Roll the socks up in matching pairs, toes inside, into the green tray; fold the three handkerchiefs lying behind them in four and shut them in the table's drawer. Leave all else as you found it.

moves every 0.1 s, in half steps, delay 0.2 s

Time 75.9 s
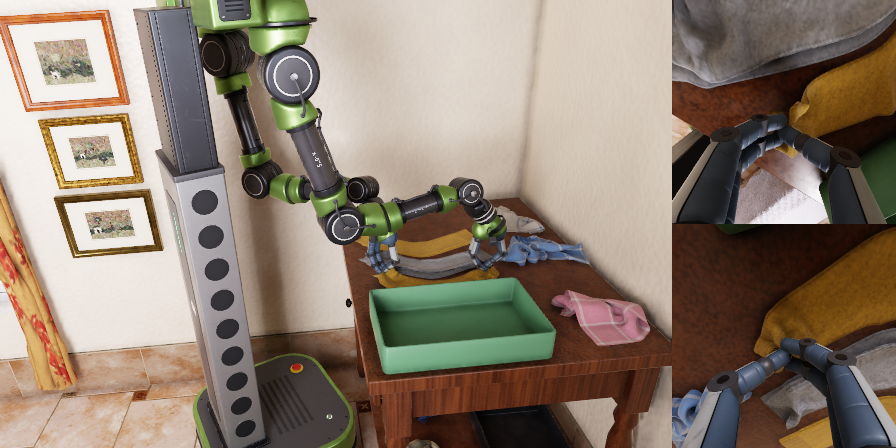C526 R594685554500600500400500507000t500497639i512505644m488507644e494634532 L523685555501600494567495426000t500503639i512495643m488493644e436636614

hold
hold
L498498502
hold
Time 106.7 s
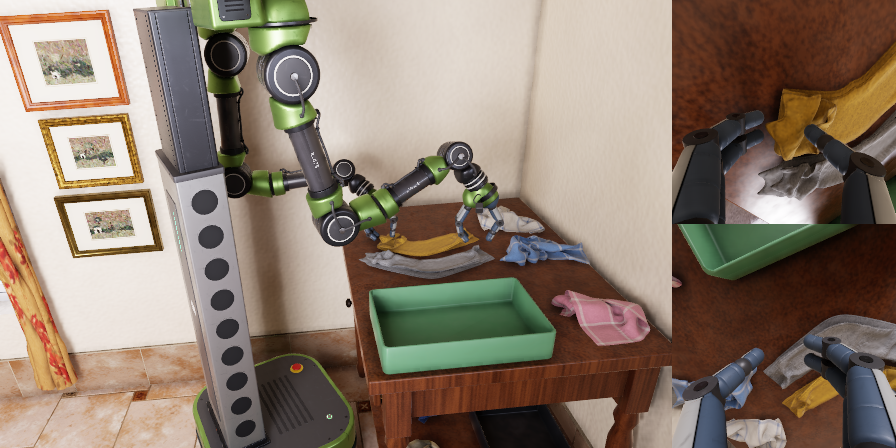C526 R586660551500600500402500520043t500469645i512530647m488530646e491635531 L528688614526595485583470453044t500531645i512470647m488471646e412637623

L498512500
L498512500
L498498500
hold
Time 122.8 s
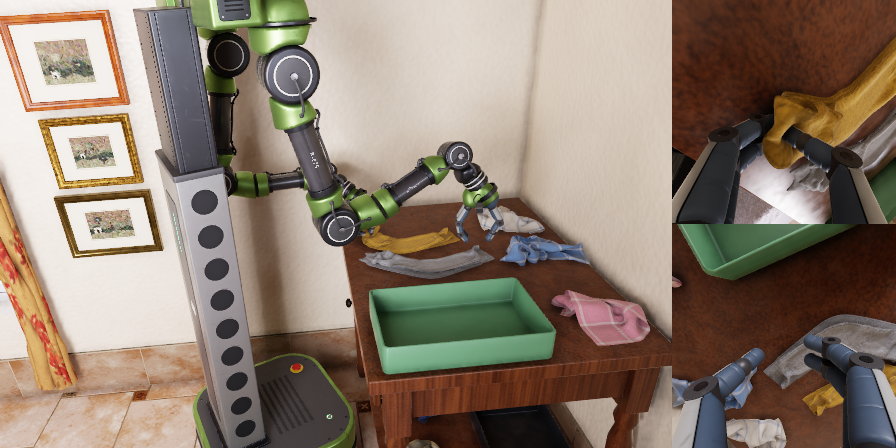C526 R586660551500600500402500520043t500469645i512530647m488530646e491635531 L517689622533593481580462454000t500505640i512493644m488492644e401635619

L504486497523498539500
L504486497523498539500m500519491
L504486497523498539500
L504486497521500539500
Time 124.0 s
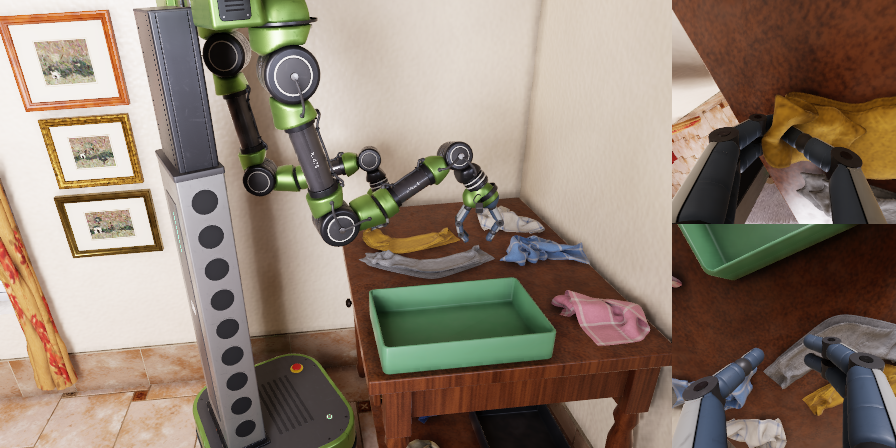C526 R586660551500600500402500520043t500469645i512530647m488530646e491635531 L519684621471594517582533453000t500505640i512493644m488491645e435636623

L509498493523500539500
L511500493523500539500
L511500493523500539500t500481489
L513500492521500539500
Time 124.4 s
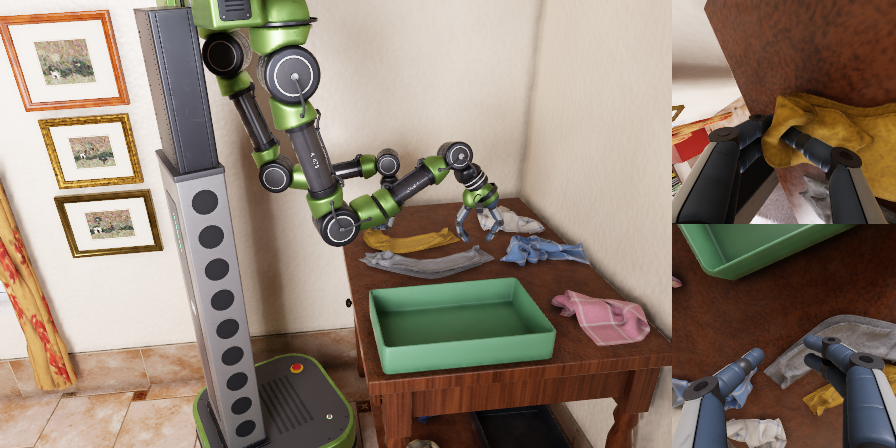C526 R586660551500600500402500520043t500469645i512530647m488530646e491635531 L520684620452583527572555459000t500504640i512492644m488491645e448633621

L513502492521500539500
L513502492522500537500
L513502492522500537500
L515502490522500537500
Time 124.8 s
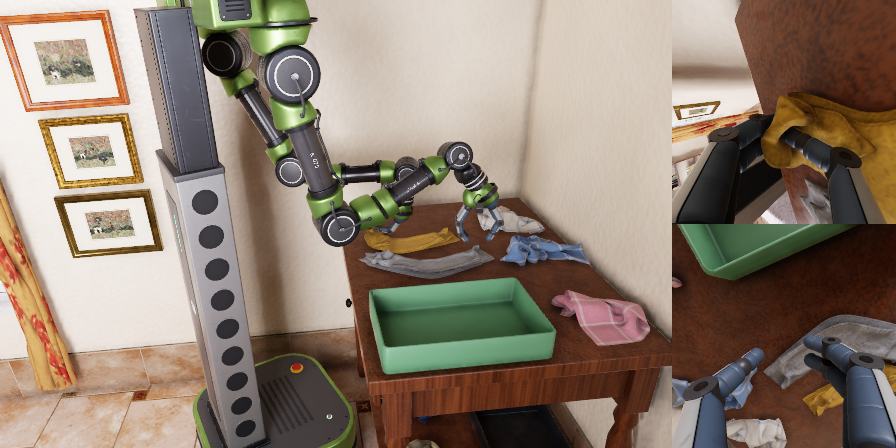C526 R586660551500600500402500520043t500469645i512530647m488530646e491635531 L522684619436567536559574467000t500504640i512492644m488491645e462627617

L513502492518500532500
L509500493515500526500
L502500496
hold
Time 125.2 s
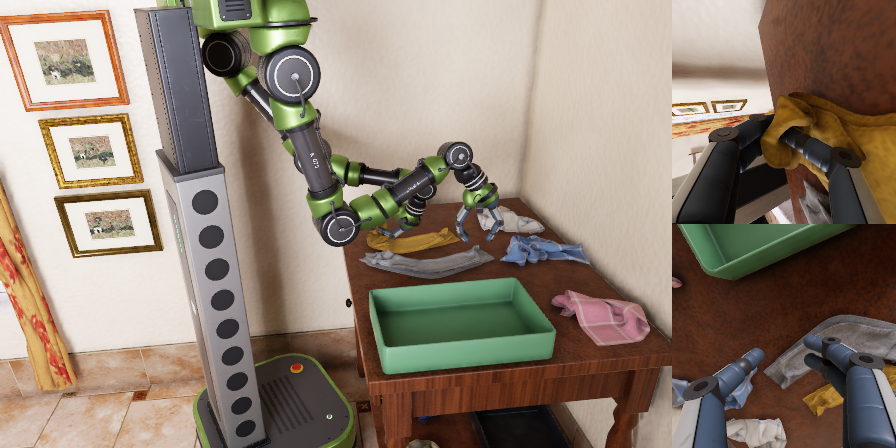C526 R586660551500600500402500520043t500469645i512530647m488530646e491635531 L524684618424548543542588476000t500504640i512492644m488491645e477617613

L496498502502500502500m500520490
L496498502
hold
hold
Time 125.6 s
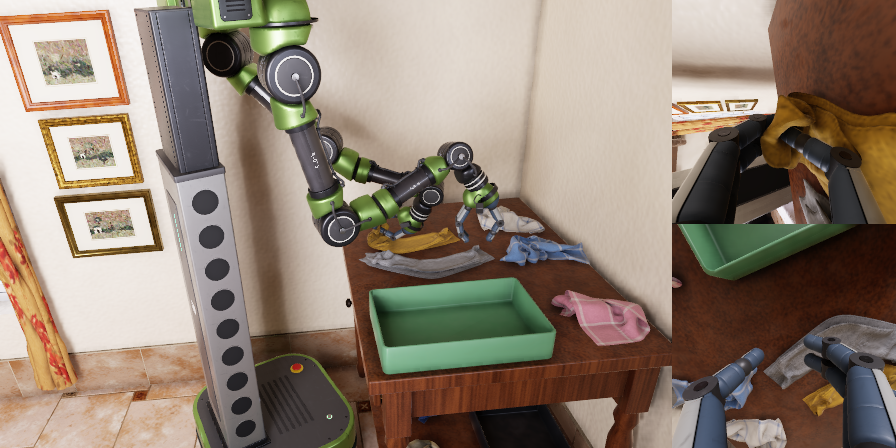C526 R586660551500600500402500520043t500469645i512530647m488530646e491635531 L525684618421541545536591480000t500504640i512492644m488491645e484611611

R490498503502500498500t500496500i500504500m500504500
R477498503504502497500t500487500i500513500m500513500
R463498506507504495500t500479500i500521500m500521500
R453498508509504493500t500481500i500520500m500520500
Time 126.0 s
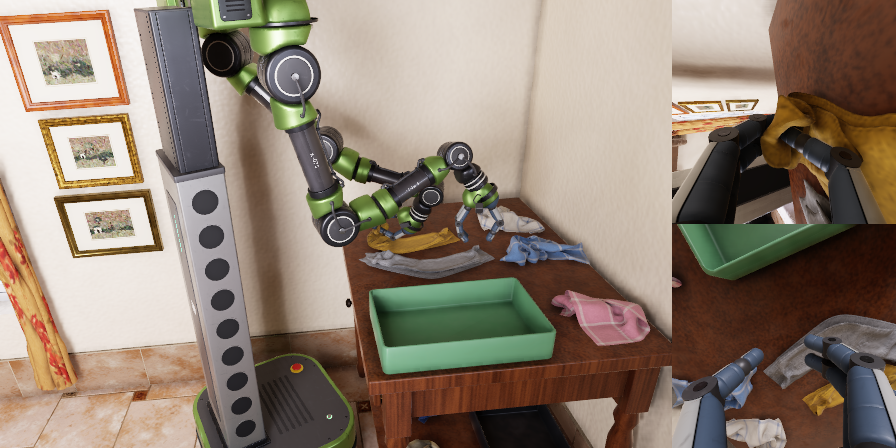C526 R585660551500600501402500520047t500467645i512531647m488531646e490635531 L525684618421541545536591480000t500504640i512492644m488491645e484611611

R444498511513504492500
R436498512515506490500
R428498515517506490500m500502500
R421498517518508488500
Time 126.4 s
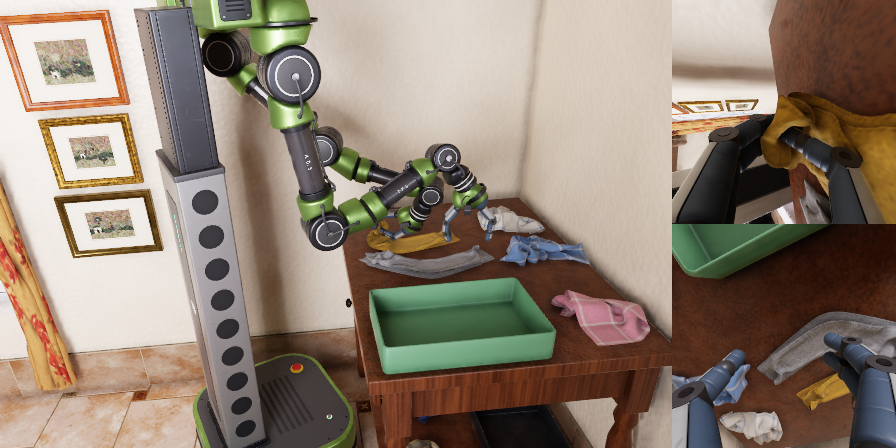C526 R578660552504600506403502522088t500447646i512552647m488552647e483636529 L525684618421541545536591480000t500504640i512492644m488491645e484611611

R417498518518508488500
R417498520520508486500
R419500522520508486500
R420500525520506486500
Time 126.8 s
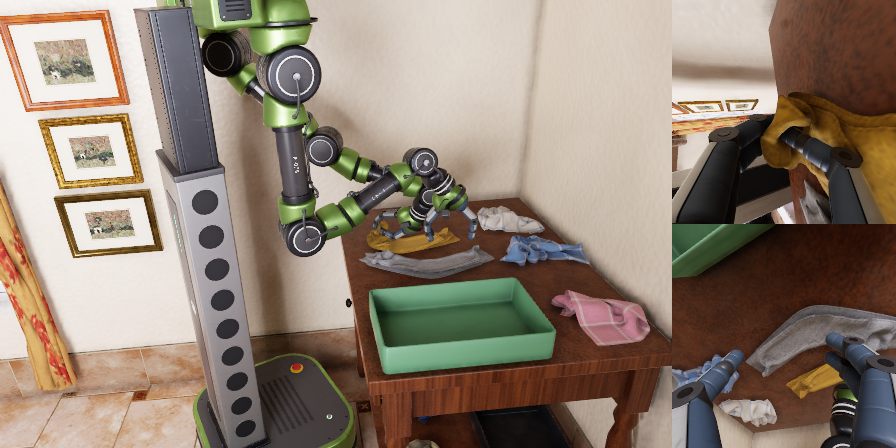C526 R567660555511598515404506527090t500446645i512553647m488553647e470637525 L525684618421541545536591480000t500504640i512492644m488491645e484611611

R422500525520506488500
R422500525520508488500
R424498527522508489500
R424500529522508489500
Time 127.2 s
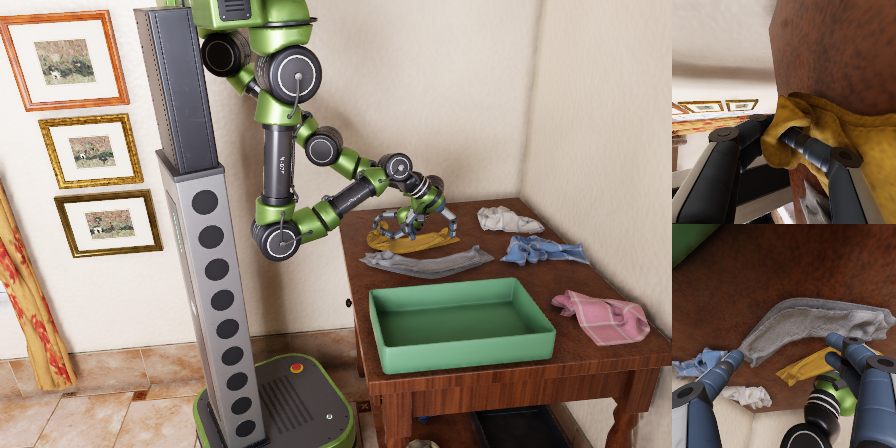C526 R555660559518595524406510531090t500446645i512553647m488553647e455636518 L525684618421541545536591480000t500504640i512492644m488491645e484611611

R426502529523506491500
R428506529525506491500
R430508530525504493500
R430514532527504493500
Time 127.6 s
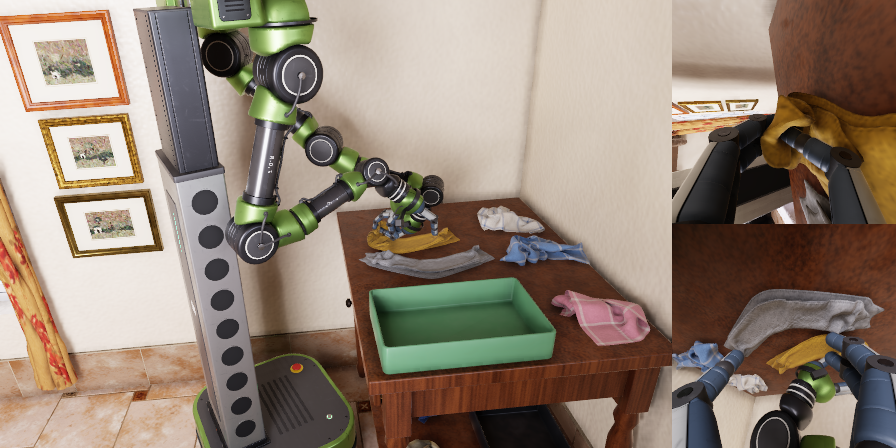C526 R544661563525591534408512537090t500446645i512553647m488553647e442632509 L525684618421541545536591480000t500504640i512492644m488491645e485611611

R431518534527504493500
R431522536527504493500
R431526538527504493500
R433530538527504493500
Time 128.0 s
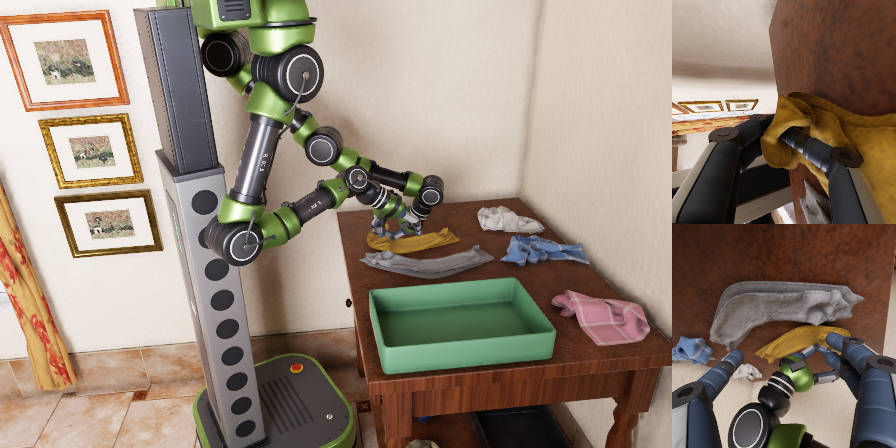C526 R534663568530584546409510540090t500446645i512553647m488553647e435626498 L525684618421541545536591480000t500504640i512492644m488491645e485611611

R433534540527504493500
R434536542527506493500
R436540543527506495500
R438542545529506495500
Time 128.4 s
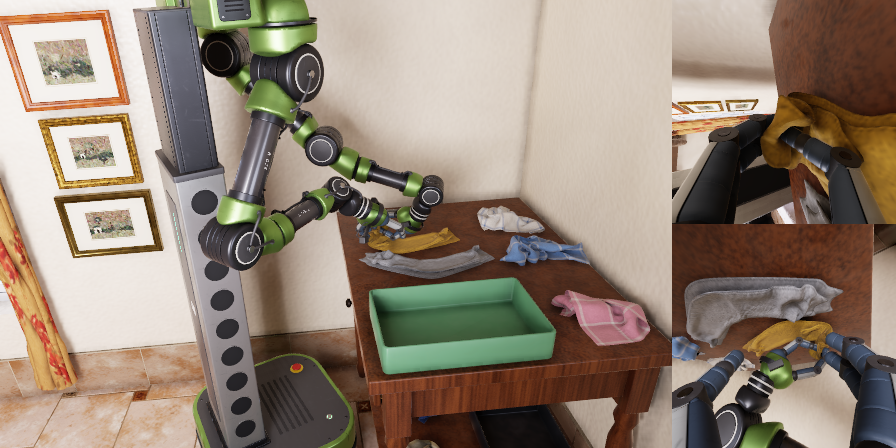C526 R524668574534576556410507544090t500446645i512553647m488553647e437621483 L525684618421541545536591480000t500504640i512492644m488491645e485610611

R442542543527504495500
R445540542525504495500
R451534538523504495500
R457530535521504494500
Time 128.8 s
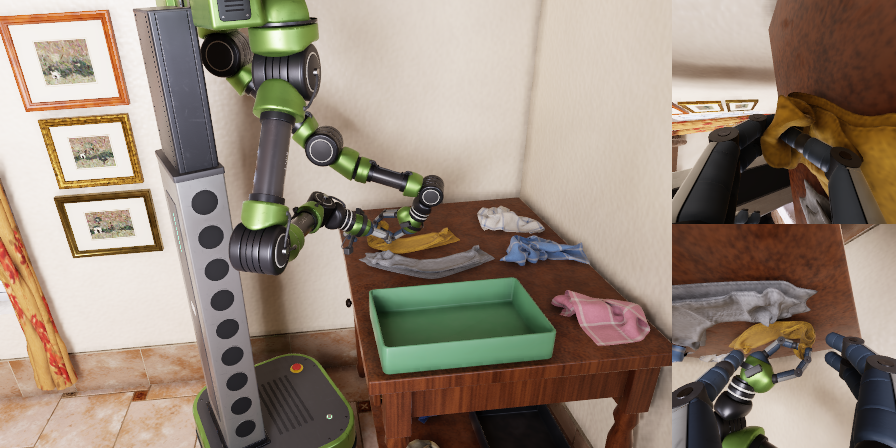C526 R515674581537566565412503547090t500446645i512553647m488553647e453620473 L525684618421541545536591480000t500504640i512492644m488491645e485610611

R464526530517502496500
R471520523513502495500
R480514516
hold
